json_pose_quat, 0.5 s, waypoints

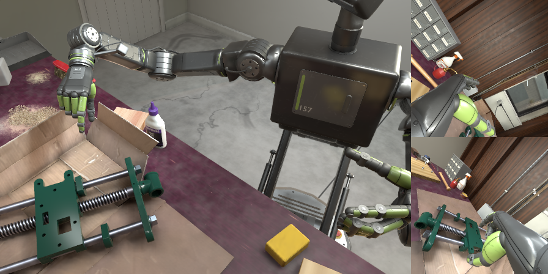R 419 -534 194, 35 15 -92, 83 42 38, 48, tips 15 4 125, 15 89 125, 6 43 74, -10 40 66, -21 39 59. L 499 78 351, 16 -97 16, -99 -15 8, 96, tips 15 12 123, 21 -106 124, 4 -106 125, -13 -107 122, -28 -104 102. Camera 903 19 760, -67 -31 -68, -42 91 0
{"right": {"position": [0.419, -0.534, 0.194], "rotation": [0.111, 0.516, 0.835, 0.160], "gripper": 0.048, "thumb": [0.015, 0.004, 0.125], "index": [0.015, 0.089, 0.125], "middle": [0.006, 0.043, 0.074], "ring": [-0.010, 0.040, 0.066], "little": [-0.021, 0.039, 0.059]}, "left": {"position": [0.499, 0.078, 0.351], "rotation": [0.517, 0.508, -0.400, 0.561], "gripper": 0.096, "thumb": [0.015, 0.012, 0.123], "index": [0.021, -0.106, 0.124], "middle": [0.004, -0.106, 0.125], "ring": [-0.013, -0.107, 0.122], "little": [-0.028, -0.104, 0.102]}}

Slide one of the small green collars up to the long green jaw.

{"right": {"position": [0.484, -0.530, 0.099], "rotation": [0.204, 0.316, 0.924, 0.065], "gripper": 0.047}, "left": {"rotation": [0.517, 0.507, -0.400, 0.561]}}
